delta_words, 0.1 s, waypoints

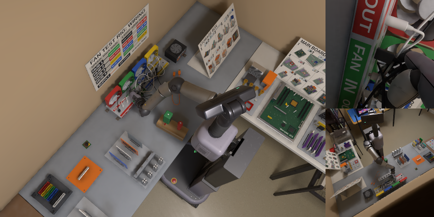R -96 1600 744, 21 54 82, -93 -14 33, 0, tips 8 36 88, 15 52 91, 5 38 53, -8 36 46. Base. Camera 2443, 4 93 36, 100 -5 0

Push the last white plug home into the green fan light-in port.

R right 2 down 8 near 5 tipnear 1 ccw 1 tipright 2t513525474i509467470m500500499r500501500 B500500500
